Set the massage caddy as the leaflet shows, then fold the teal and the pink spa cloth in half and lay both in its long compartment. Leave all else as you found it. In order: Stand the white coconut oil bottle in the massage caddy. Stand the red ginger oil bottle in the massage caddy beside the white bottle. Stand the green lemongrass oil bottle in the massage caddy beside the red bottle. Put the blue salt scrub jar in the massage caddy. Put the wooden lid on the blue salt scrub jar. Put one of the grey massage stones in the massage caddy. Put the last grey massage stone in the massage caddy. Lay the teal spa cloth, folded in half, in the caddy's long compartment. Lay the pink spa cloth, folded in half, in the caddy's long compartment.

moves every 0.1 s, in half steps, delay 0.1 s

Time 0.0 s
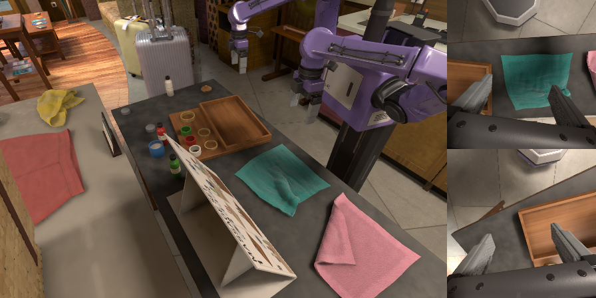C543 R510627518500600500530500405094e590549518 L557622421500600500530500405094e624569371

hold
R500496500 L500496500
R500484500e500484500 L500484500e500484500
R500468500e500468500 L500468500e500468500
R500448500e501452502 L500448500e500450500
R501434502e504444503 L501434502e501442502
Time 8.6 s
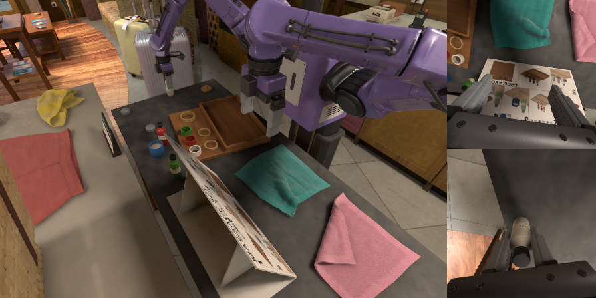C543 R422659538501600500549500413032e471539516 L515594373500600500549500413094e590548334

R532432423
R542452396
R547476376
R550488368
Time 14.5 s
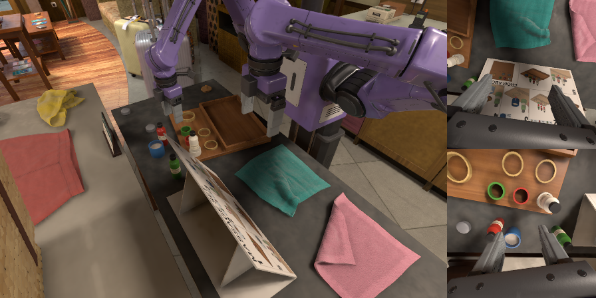C543 R447633433501600500570500429056e490526484 L516594372500600500549500413094e590548334

R408548553501462502500
R428536541499470503500
R458522524
R479510512
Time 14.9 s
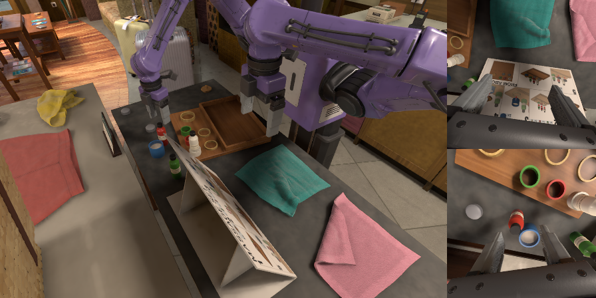C543 R433640441501600500583500445059e478532489 L515594373500600500549500413094e590548334

R493504503501496502500
hold
R500500500
hold
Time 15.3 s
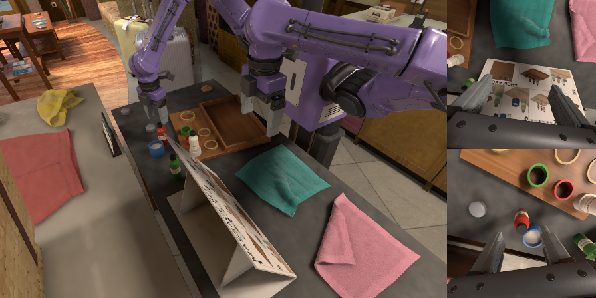C543 R431641442500600500585500447059e477534490 L516594372500600500549500413094e590548334

R500502500
R500514500
R502530499
R500556500
R500574500499500498500
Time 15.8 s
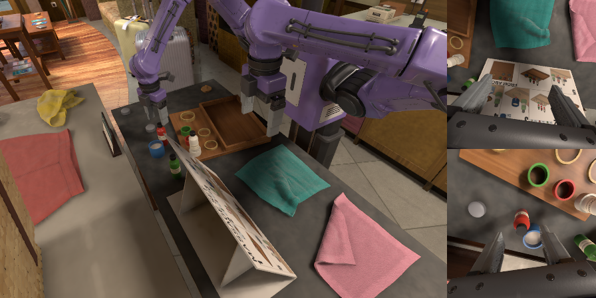C543 R431643442500600500585500447059e476534489 L516594373500600500549500413094e590548334

R500580500
R500574500500500500488
R500558500
R501544502500500500491
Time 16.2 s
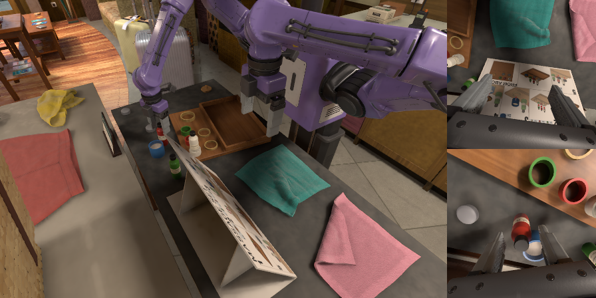C543 R431654442501600500585500447047e472540485 L516594372500600500549500413094e590548334

hold
R501512502500500500492
R500504500
hold
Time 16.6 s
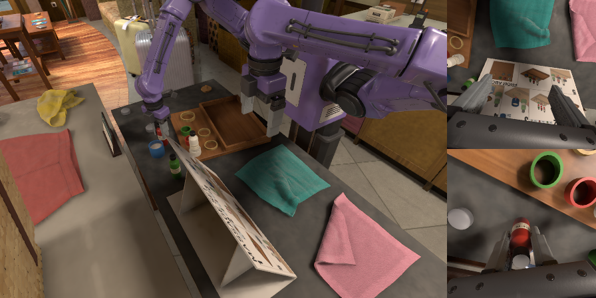C543 R431660442500600500585500447033e470542483 L516594372500600500549500413094e590548334

hold
R500484500500498500497
R506464499500496500500
R530436497498492501500
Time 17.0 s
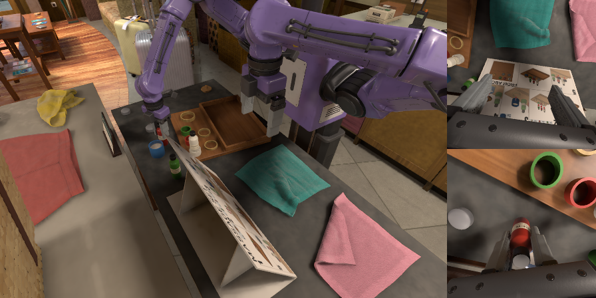C543 R431659442500600500585500448032e470542483 L516594372500600500549500413094e590548334

R560420491498490501500
R594418489500488500500e565434529
R615426485500488500500
R621438485502488499500
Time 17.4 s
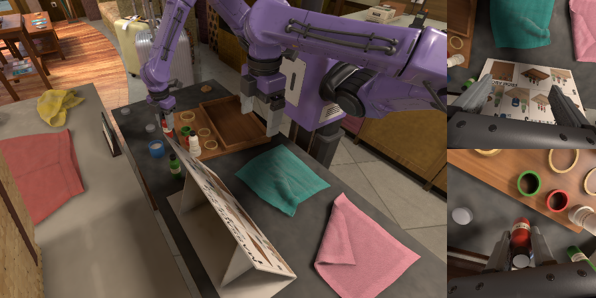C543 R441648441500600500588500452032e477534486 L516594373500600500549500413094e590548334

R613452486502488499500
R586482490
R556508496
R528518498499498498500
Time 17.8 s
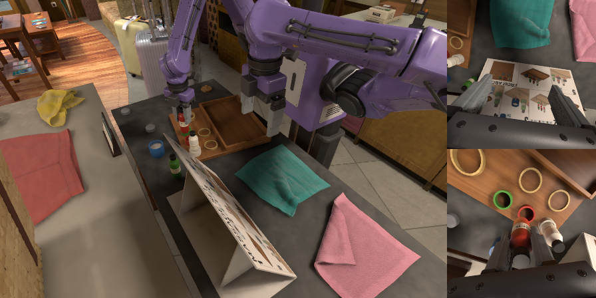C543 R456641439499600500590501457032e488526489 L516594372500600500549500413094e590548334

R511514499499498498500
hold
hold
hold
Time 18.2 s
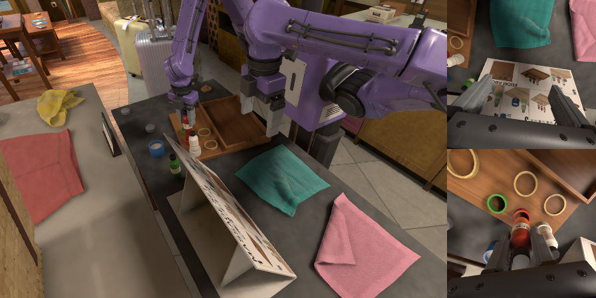C543 R459643439500600500591500458032e488526487 L515594372500600500549500413094e590548334

hold
R499518498
R499536498
R500554500
